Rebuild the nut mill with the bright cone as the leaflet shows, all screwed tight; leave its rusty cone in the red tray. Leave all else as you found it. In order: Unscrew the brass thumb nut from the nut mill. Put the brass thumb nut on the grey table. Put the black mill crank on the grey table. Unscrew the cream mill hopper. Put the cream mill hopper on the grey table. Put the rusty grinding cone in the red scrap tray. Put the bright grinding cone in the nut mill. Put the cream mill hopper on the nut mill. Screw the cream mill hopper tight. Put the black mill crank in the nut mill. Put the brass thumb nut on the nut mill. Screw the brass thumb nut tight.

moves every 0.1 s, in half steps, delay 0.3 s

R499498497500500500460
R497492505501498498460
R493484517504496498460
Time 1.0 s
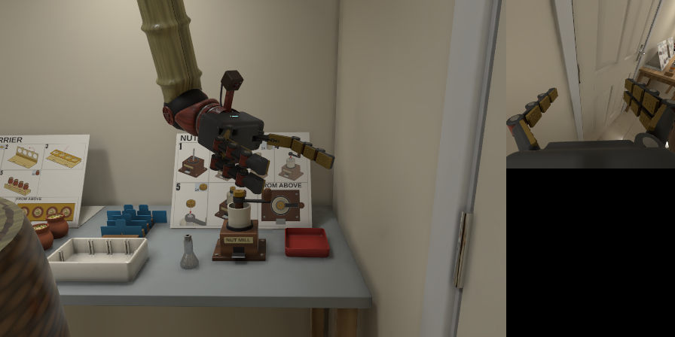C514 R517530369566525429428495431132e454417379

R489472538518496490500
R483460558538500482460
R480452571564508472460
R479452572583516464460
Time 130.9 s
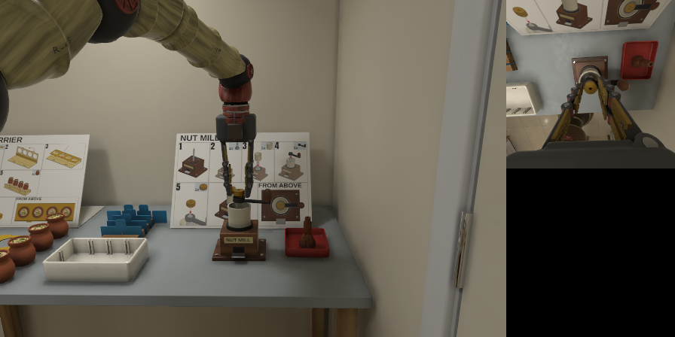C514 R491567469500600500600500505033e451474373

R502494497500384500500
R501496496500384500500
R499496497500384500500
R499496497500384500500
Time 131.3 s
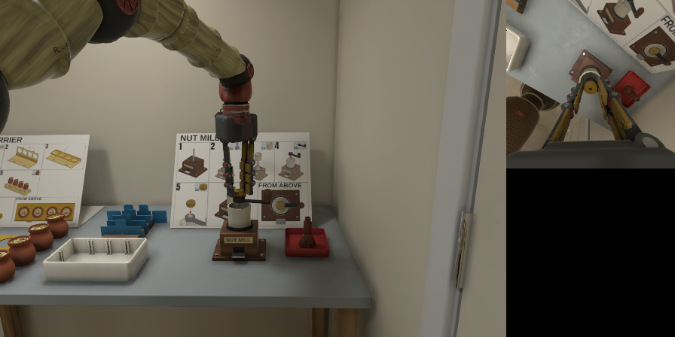C514 R491567469500600500568500573033e451474373

R501496498500384500500
R501496498501384498500
R499496497501384498500
R499496497500384500500
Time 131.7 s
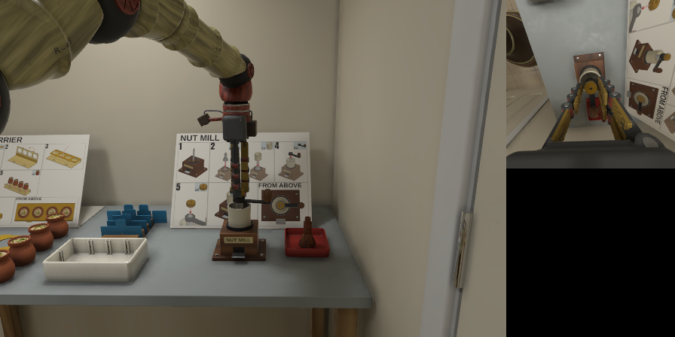C514 R491566469499600500502500600033e451474373

R501498496498384499500
R502498497498384499500
R499496497500384500500
R499496497500384500500
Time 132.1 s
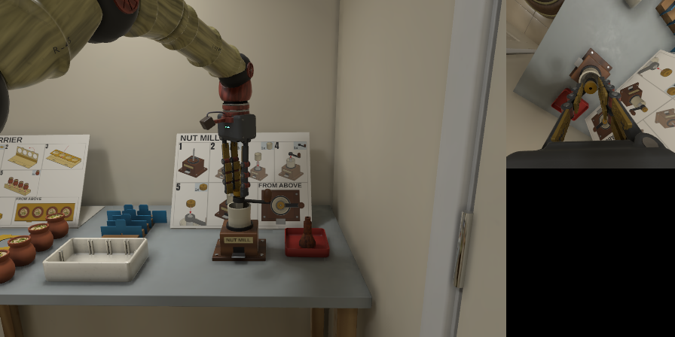C514 R491566469500600500421500561033e451474374

R501496498500384500500
R501496498500382500500
R501498498500384500500
R499496497501384498500
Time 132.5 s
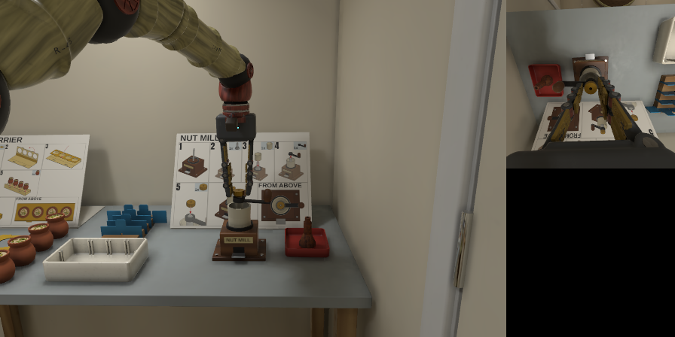C514 R491566469500600500400500493033e451474373

R499496497501388498500
R499496497500404500500
R501498496500428500500
R502498497500460500500
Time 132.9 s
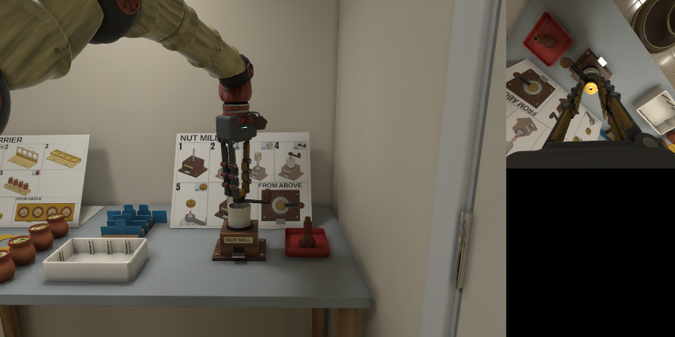C514 R491566469501600500445500416033e451474373

R499496497500484500500
R499496497
hold
R499496497500502500497
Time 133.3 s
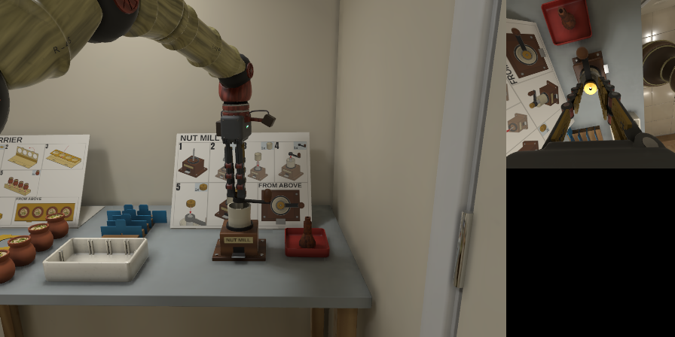C514 R491566469500600500477500403033e451474373

hold
R501496498
hold
R502496497500500500485
hold
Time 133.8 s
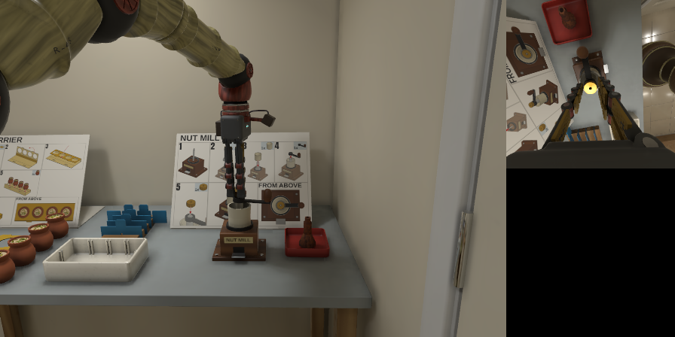C514 R490566469500600500477500403033e451474373

hold
hold
hold
R499496497500500500490
